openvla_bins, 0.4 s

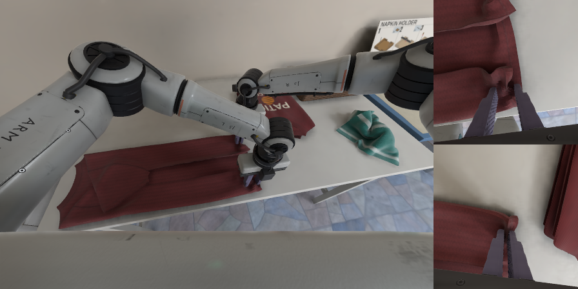R 94 -19 610, 0 57 82, 99 -14 10, 8. L 124 130 511, 0 57 82, 99 -14 10, 31. Base. Head 0 55. Camera 1312, 0 -57 -82

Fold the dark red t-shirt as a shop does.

128 128 128 128 128 128 9 127 127 127 128 128 128 80 128 128 128 128 128
